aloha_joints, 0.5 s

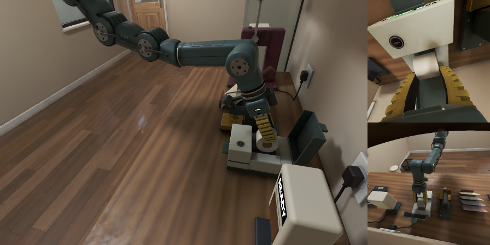R joints -81 37 25 34 3 -70 -8, 144 629 130, 1 44 -90, -100 1 -1, 48. Torso joints 458. Base. Camera 639 526 514, -77 -25 -59, -27 96 -6
[-1.420, 0.647, 0.437, 0.586, 0.059, -1.219, -0.146, 0.52, 0.458, 0.000, 0.000, 0.000]

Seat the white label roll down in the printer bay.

[-1.420, 0.698, 0.320, 0.514, 0.063, -1.082, -0.155, 0.45, 0.458, 0.000, 0.000, 0.000]
